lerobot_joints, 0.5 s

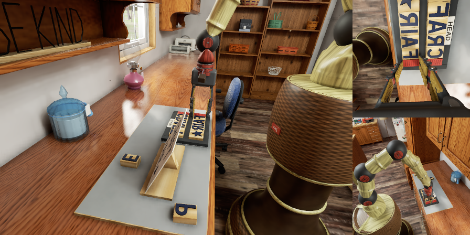R joints 10 19 37 102 0 22 94, 499 -84 49, 0 0 -100, 97 -23 0, 49. Torso joints 228. Camera 656 652 396, -7 -89 -45, -100 6 4
{"j1.pos": 10.2, "j2.pos": 18.9, "j3.pos": 37.0, "j4.pos": 102.3, "j5.pos": -0.3, "j6.pos": 21.7, "j7.pos": 93.6, "grip.pos": 37, "t1.pos": 228.1}

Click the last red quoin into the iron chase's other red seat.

{"j1.pos": 10.1, "j2.pos": 20.1, "j3.pos": 37.5, "j4.pos": 101.6, "j5.pos": 0.1, "j6.pos": 20.6, "j7.pos": 93.3, "grip.pos": 29, "t1.pos": 227.9}
